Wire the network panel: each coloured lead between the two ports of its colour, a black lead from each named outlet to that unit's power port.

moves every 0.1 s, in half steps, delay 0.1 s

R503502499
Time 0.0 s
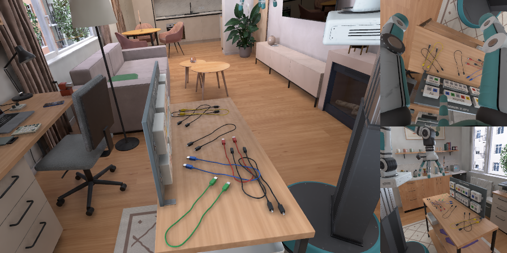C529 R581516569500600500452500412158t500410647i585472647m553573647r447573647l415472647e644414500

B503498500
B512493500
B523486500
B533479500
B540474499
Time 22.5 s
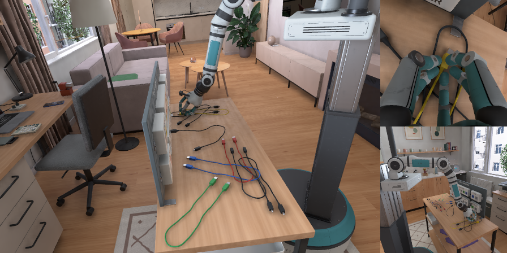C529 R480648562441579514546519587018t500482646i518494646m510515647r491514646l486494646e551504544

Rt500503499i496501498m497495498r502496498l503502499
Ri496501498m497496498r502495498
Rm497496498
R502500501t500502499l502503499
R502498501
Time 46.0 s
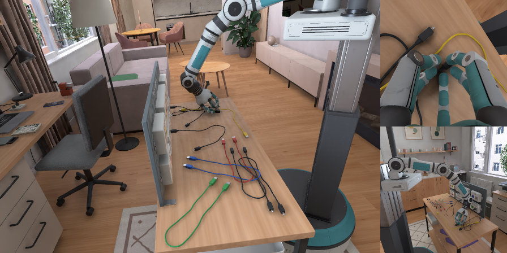C529 R524646562556581519507518402025t500480647i520494647m512517647r488517647l481494647e551516538

R507504492
R506502489
R506502489
R507502488
R506502489r499501500
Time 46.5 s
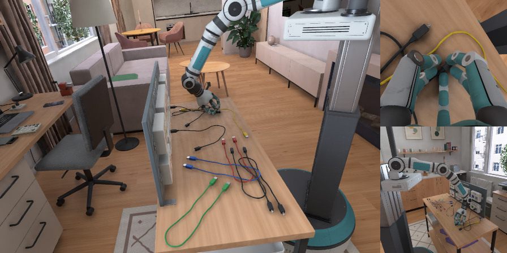C529 R526647560556581519507518402024t500480647i520494647m512517647r489516647l481493647e551516537

R505506493
R505508498l499501500
R504508499
Rt500502500i498501500m499498500r499501501l499502501
Rt500505500i494502500m497496500r501498502l502503501
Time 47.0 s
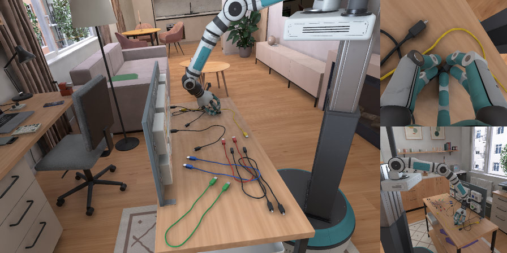C529 R526648558555581519507518402023t500480647i520494647m512517647r490515645l483493646e551516536

Rt500505500m497496500
Rt500504500m499498500r501498502l502503501
Rt500503498i495501497m497495497r501497498l503503498
Rt500501500i499500499m499498499r499499500l500502500
Rt500501500i498500500m498498500
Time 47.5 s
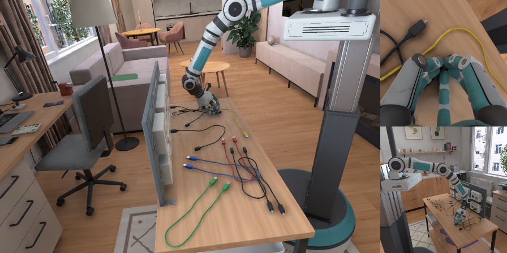C529 R526648558556581519507518402013t500486646i513496646m509512646r493512646l487494646e551516536

R504500501t500501500i499500500m498498499r500498500l501502500
Rt500503498i496501498m497496497r501496498l503503498
R502498501t500503499r502495498l504503498
R502494501t500502499
R502490501m498498499
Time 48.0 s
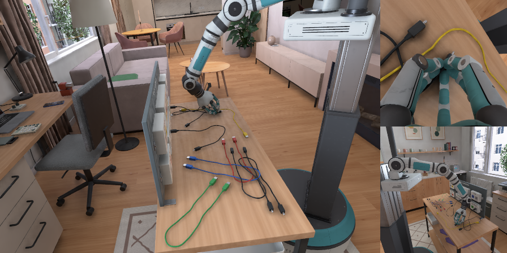C529 R526648558556581519507518402010t500487646i511496645m508511645r493511646l487494646e551516536

R502486501m498498499
R502480501
R502476501
R502472501
R504472501
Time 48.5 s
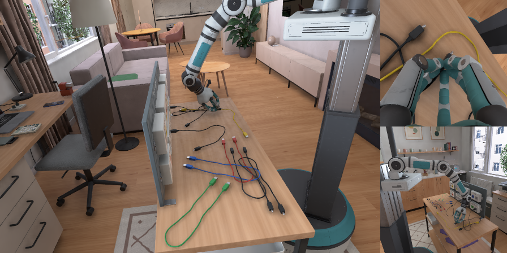C529 R526642558556581519507518402010t500488646i511496645m508510645r494511646l487494646e550510537

R501482503
hold
R502500501
hold
R502498501
R503480499500494500500
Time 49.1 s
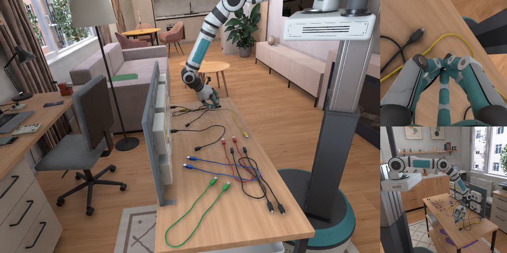C529 R526639559556581519507518402010t500488646i511496645m508510645r494511646l487494646e550506537

R501462498499488502500
R497458497499478502500
R497464497500468500500
R495470496503464499500
R495472496503464499500
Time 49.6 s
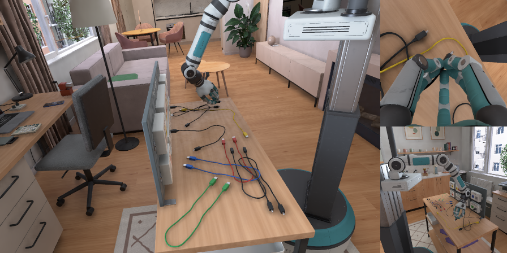C529 R525632558552581526519518404010t500488646i511496645m508510645r494511646l487494646e549496533

R495472496500464500500
R493472495500464500500
R493474495502464501500
R493476495502464501500
R494478494500462500500
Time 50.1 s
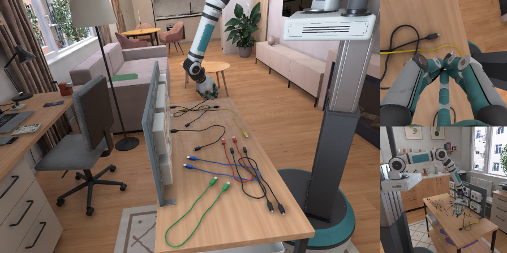C529 R522623557539581544554519418010t500487646i511496645m508510645r494511646l487494646e550485527

R493478495500462500500
R493478495502464501500
R493478495502464501500
R491478495502464501500
R491478497502464501500
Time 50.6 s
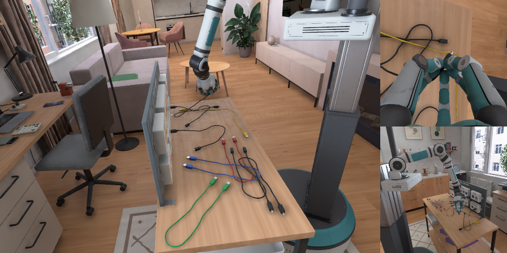C529 R519617556521580556579520442010t500487646i511496645m508510645r494511646l487494646e552476521

R491480497500464500500
R491482497500464500500
R491480497501464503500
R491480495501464503500
R491482495500464500500
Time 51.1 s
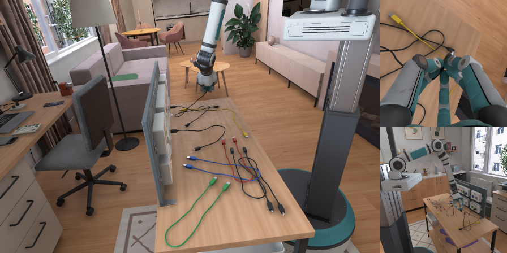C529 R515611555500580560594521472010t500487646i511496645m508510645r494511646l487494646e554468519

R489484496500464500500
R488484498502464501500
R488482498502464501500
R488482498500462500500
R488482498500464500500
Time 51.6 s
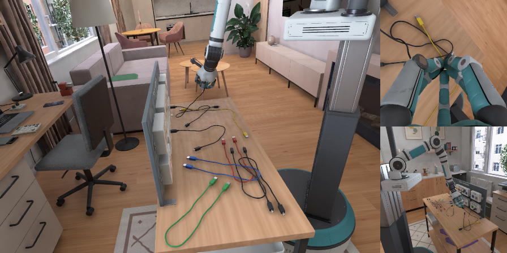C529 R511606553480579558598521506010t500487646i511496645m508510645r494511646l487494646e557461519

R489486496502464501500
R487486495501464503500
R486486497499462502500
R485484499500462500500
R484486498502464501500
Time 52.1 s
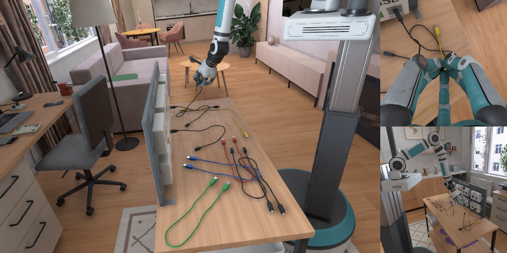C529 R506601552461579547589521539010t500487646i511496645m508510645r494511646l487494646e560455522

R482486498502464501500
R482488496500462500500
R482488498499464502500
R482488498499464502500
R480488497500462500500
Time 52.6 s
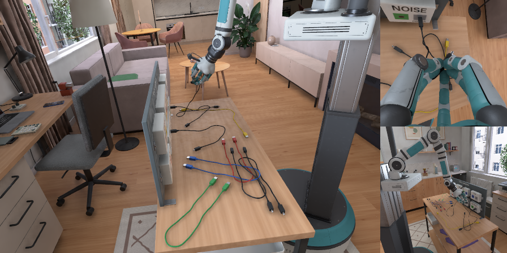C529 R500597551447578532571520568010t500487646i511496645m508510645r494511646l487494646e563452528

R477490498502462501500
R475492497502464501500
R474494497500464500500
R471492498499462502500
R471494498499462502500
